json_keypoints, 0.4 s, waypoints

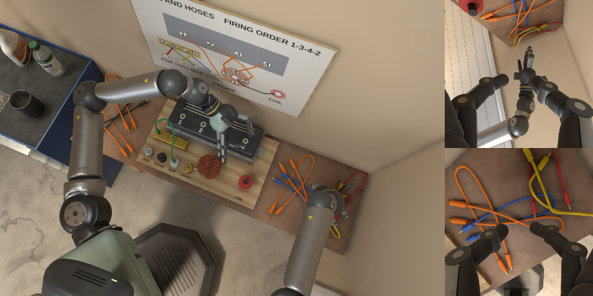R 753 -86 157, 29 7 -96, 6 -100 -5, 26, tips 0 -22 145, 23 103 129, 0 21 147, -23 103 129. L 595 207 326, 33 -69 -64, 94 18 29, 26, tips 0 23 145, 23 -100 131, 0 -21 147, -23 -101 131. Base. Camera 359 -40 1309, 15 25 -96, 85 -53 0
{"right": {"points": [718.8, -94.2, 271.5, 751.6, -63.0, 158.1, 754.5, -108.8, 155.6], "thumb": [0.0, -22.4, 144.7], "index": [23.0, 102.5, 129.2], "middle": [0.0, 21.3, 146.9], "ring": [-23.0, 103.1, 128.6]}, "left": {"points": [555.3, 289.5, 402.9, 616.3, 210.6, 332.4, 573.3, 202.5, 319.0], "thumb": [0.0, 23.0, 144.8], "index": [23.0, -100.3, 131.3], "middle": [0.0, -20.5, 146.9], "ring": [-23.0, -100.6, 131.0]}, "base": [0.0, 0.0, 0.000]}

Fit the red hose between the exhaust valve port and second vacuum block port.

{"right": {"points": [742.8, -110.8, 205.5, 772.2, -85.2, 89.7, 780.5, -130.8, 91.0], "thumb": [0.0, -22.4, 144.8], "index": [23.0, 102.5, 129.3], "middle": [0.0, 21.2, 147.0], "ring": [-23.0, 103.6, 128.9]}, "left": {"points": [555.1, 289.9, 403.0, 616.0, 210.8, 332.5, 573.3, 202.9, 319.2], "index": [23.0, -102.6, 129.1], "middle": [0.0, -21.1, 146.8], "ring": [-23.0, -103.3, 128.4]}, "base": [-0.2, -0.1, 0.000]}
